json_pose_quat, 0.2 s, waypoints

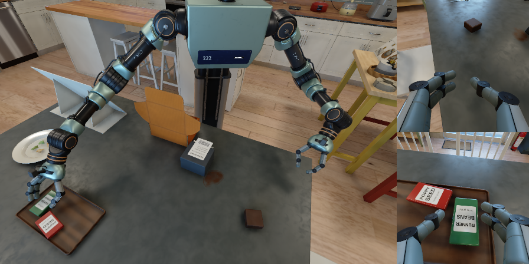R 538 -714 799, 63 -35 -69, -40 -91 10, 65, tips 0 -41 145, 12 40 146, -12 41 146. L 500 301 846, 46 -54 -71, -77 -64 -1, 25, tips 0 21 145, 12 -20 147, -12 -20 147. Base. Camera 905 -194 1469, -71 9 -69, 9 100 3
{"right": {"position": [0.538, -0.714, 0.799], "rotation": [0.123, 0.905, -0.169, 0.371], "gripper": 0.065, "thumb": [0.000, -0.041, 0.145], "index": [0.012, 0.040, 0.146], "middle": [-0.012, 0.041, 0.146]}, "left": {"position": [0.500, 0.301, 0.846], "rotation": [0.160, 0.836, -0.391, 0.349], "gripper": 0.025, "thumb": [0.000, 0.021, 0.145], "index": [0.012, -0.020, 0.147], "middle": [-0.012, -0.020, 0.147]}, "base": [0.000, 0.000, 0.000]}

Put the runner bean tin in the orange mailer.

{"right": {"position": [0.537, -0.713, 0.783], "rotation": [0.123, 0.907, -0.163, 0.369], "thumb": [0.000, -0.042, 0.145], "index": [0.012, 0.041, 0.146]}, "left": {"position": [0.500, 0.300, 0.846], "rotation": [0.156, 0.838, -0.389, 0.349], "gripper": 0.024, "thumb": [0.000, 0.022, 0.145]}}
